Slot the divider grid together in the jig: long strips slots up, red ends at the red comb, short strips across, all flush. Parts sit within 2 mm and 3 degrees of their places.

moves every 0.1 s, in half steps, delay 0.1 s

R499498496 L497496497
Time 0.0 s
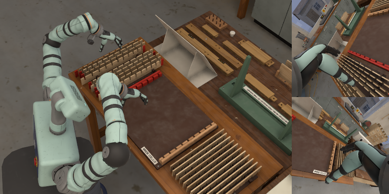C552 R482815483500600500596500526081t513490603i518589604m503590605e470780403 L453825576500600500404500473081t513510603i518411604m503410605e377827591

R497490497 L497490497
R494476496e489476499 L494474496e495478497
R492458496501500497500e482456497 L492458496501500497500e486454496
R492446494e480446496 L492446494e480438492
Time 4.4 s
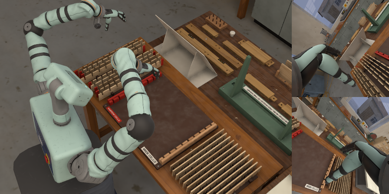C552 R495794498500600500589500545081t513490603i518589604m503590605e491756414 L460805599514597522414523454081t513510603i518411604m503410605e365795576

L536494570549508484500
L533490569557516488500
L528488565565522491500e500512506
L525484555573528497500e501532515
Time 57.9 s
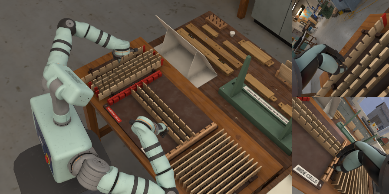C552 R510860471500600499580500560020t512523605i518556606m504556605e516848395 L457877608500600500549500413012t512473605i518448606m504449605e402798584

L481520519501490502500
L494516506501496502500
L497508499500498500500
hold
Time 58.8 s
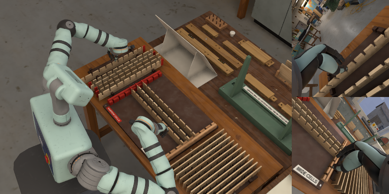C552 R510860471501600499580500560020t512523605i518556606m504556605e516848395 L451882615500600499561500420012t512473605i518448606m504449605e401801585

hold
L501494496
hold
hold
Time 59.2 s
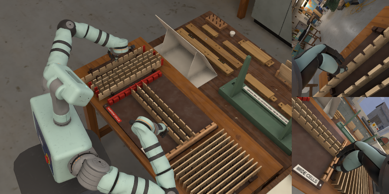C552 R510860471500600499580500560020t512523605i518556606m504556605e516848394 L451881615500600499560500420012t512473605i518448606m504449605e401801585

L497512497502500499500
L495524497502502499500
L497524499
L499520498t500497500i500503500m500502500
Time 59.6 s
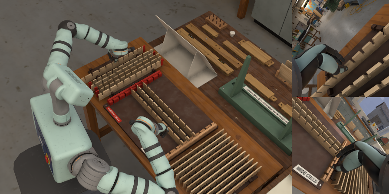C552 R510860471500600499580500560020t512523605i518556606m504556605e516848394 L451884614500600500560500420012t512473605i518448606m504449605e402802585

L499514496t500494500i500506500m500504500
L497506497
Lt500495500i500506500m500504500
Lt501500500m500504501
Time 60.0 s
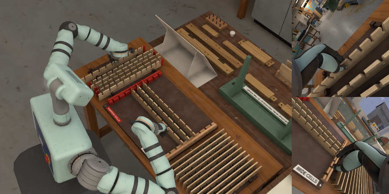C552 R510860471500600499580500560020t512523605i518556606m504556605e516848394 L451888614500600500560500420004t512469605i518453606m504452605e403804585

Lt500500499i500501499m500502500
L499498498t501494498i499505498m500500499
Lt501488496i499506497m500500498
L499494498t501485495i499508497m500502498
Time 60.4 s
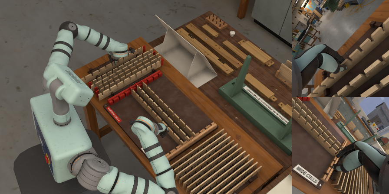C552 R510860471500600499580500560020t512523605i518556606m504556605e516848394 L451888615500600500560500420003t513470605i518455606m504454605e403804585

L499484498t501487496
L499470498i499509497
L499452496t501489497
L499434496t501489496
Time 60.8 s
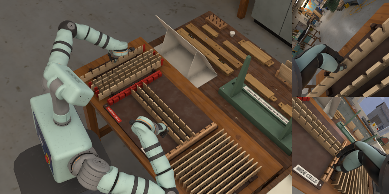C552 R510860471500600499580500560020t512523605i518556606m504556605e516848394 L451884615500600500560500420002t513468604i518454606m504453605e402803585

L497428499
L499430498
L499446498
L499464498
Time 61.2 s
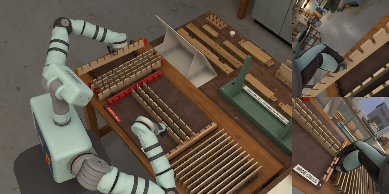C552 R510860471500600499580500560020t512523605i518556606m504556605e516848394 L451872615500600500560500420002t512468604i518454606m504453605e398797584

L499480498
hold
hold
hold
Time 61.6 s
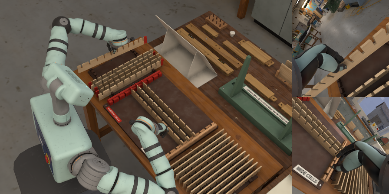C552 R510860471500600499580500560020t512523605i518556606m504556605e516848394 L451867615500600500560500420002t512468604i518454606m504453605e397795583

hold
L508494485502494499500
R497496497503500501500 L520492470502486499500
R499496496 L535490453501478502500
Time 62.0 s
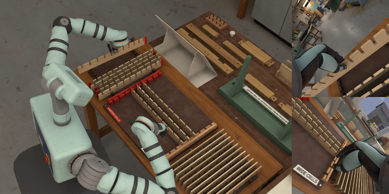C552 R510860471501600499580500560020t512523605i518556606m504556605e516848394 L452867614500600501561500421002t512468604i518455606m504453605e398795583

L549490438501470502500
L555490429500466500500
R499496498 L556488429500466500500
L554488427501466502500
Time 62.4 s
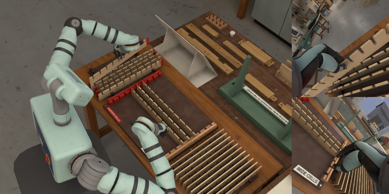C552 R510860471500600500580500560020t512523605i518556606m504556605e516849394 L462866602500600501576501436002t512468604i517455606m504453605e411794581

L554488427501464502500
L555488429500464500500
L554490427500466500500
L550492427500466500500
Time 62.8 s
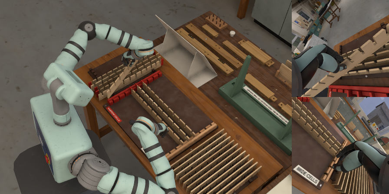C552 R510860471500600500580500560020t512523605i518556606m504556605e516848394 L476864584498600501592502462002t512468604i517455606m504453605e427795575

L544492424500464500500
L529494421500464500500
L514498415500466500500
L503500413498466501500
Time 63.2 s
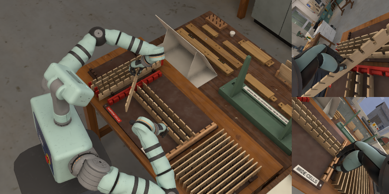C552 R510860471500600500580500560020t512523605i518556606m504556605e516848394 L484863567497600501599503488002t512468604i517455606m504453605e439798568

L498502410498466501500
L496502411500466500500e511544503
L496502411500464500500e511550503
L496504411498464501500
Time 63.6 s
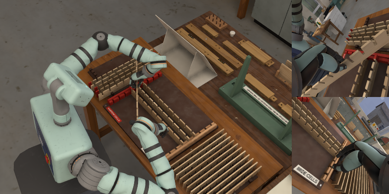C552 R510860471500600500580500560020t512523605i518556606m504556605e516848394 L484864550496600501599504510002t512468604i517455606m504453605e442804568

L495504409498464501500
L495504409500464500500
L496504411500464500500
R497498499 L496504411497464499500
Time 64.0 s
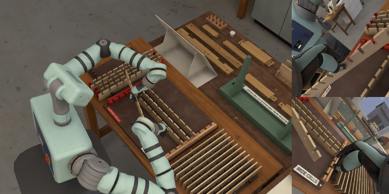C552 R510860471500600500580500560020t512523605i518556606m504556605e516848394 L484865527495600501592504540002t512468604i517455606m504453605e445816567

R497502499 L496504411497466499500
R497510499 L497510421498470501500
R497520499 L498518437500474500500e508560480
R496530499 L498530461499484498500
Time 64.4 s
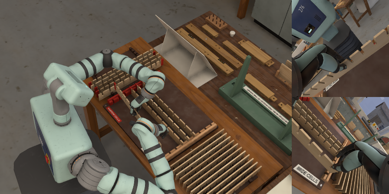C552 R510861471500600500580500560020t512523605i518556606m504556605e515850394 L484867511495600499581505559002t512468604i517455606m504453605e448829563

R496532501 L496538482499492498500
R498524501 L496532495
R498516501e485528501 L497522499
R496508499 L498510501
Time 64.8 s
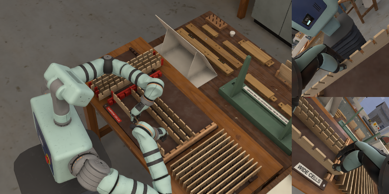C552 R510869471500600500580500560020t512523605i518556606m504556605e512857393 L484875505495600499576504565002t512468604i517455606m504453605e448838561

hold
hold
hold
hold
